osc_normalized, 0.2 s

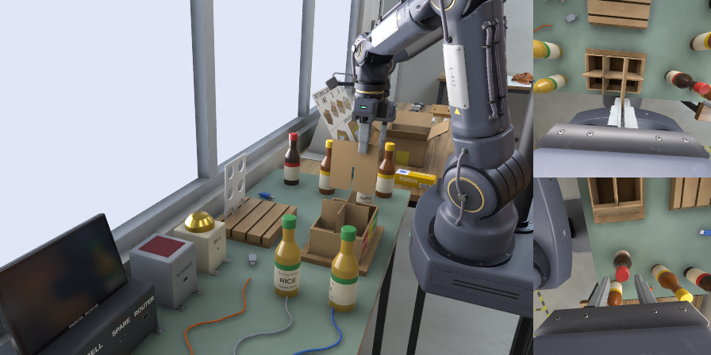R 329 -175 199, 0 0 -100, 100 0 0, 44. L 311 33 251, 0 0 -100, -1 -100 0, 3. Base. Camera 134 1017 555, 37 -85 -37, -92 -40 2

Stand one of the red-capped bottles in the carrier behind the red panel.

[-0.002, 0.011, -0.085, 0.003, -0.012, -0.014, 0.20, -0.003, -0.006, -0.068, 0.001, 0.003, 0.015, 1.00, 0.000, 0.000, 0.000]
